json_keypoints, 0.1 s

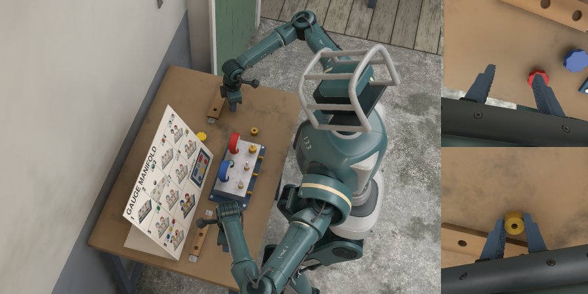R 446 -266 22, 0 1 -100, -50 86 1, 27. L 295 285 62, 0 0 -100, 8 -100 0, 56. Base. Camera 80 984 1784, 17 -51 -85, -95 -30 -1
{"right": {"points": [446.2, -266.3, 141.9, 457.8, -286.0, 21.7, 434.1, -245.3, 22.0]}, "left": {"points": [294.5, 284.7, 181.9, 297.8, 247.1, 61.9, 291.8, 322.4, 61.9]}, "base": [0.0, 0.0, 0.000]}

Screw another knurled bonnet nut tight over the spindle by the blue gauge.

{"right": {"points": [445.9, -265.3, 177.5, 451.4, -273.1, 57.4, 440.3, -256.1, 57.5]}, "left": {"points": [294.7, 284.7, 181.8, 298.0, 247.2, 61.7, 292.0, 322.4, 61.8]}, "base": [-0.1, 0.1, 0.000]}
